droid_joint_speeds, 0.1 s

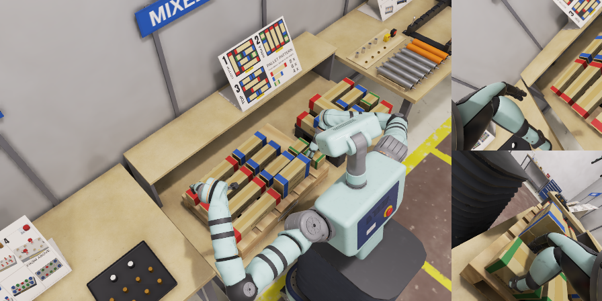R joints 28 63 -24 118 116 -84 -26, 391 -216 153, -1 0 -100, -2 100 0, 52, tips 13 7 105, 18 71 105, 3 72 106. L joints 136 122 -90 122 130 -100 60, 396 399 495, 0 0 -100, -100 0 0, 81, tips 13 10 103, 18 -89 104, 3 -90 105. Torso joints 180. Base. Camera -234 722 1674, 50 -35 -80, -67 -74 -9

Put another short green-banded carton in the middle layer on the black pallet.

[0.05, 0.07, 0.02, 0.06, 0.08, -0.01, 0.08, 0.55, 0.003, 0.029, -0.020, 0.003, -0.038, -0.015, 0.004, -0.026, -0.007, 0.00, 0.00, 0.00, 0.00, 0.00, 0.00, 0.00, 0.00, 0.000, 0.000, 0.000, 0.000, 0.000, 0.000, 0.000, 0.000, 0.000, 0.000, 0.000, 0.000, 0.00]
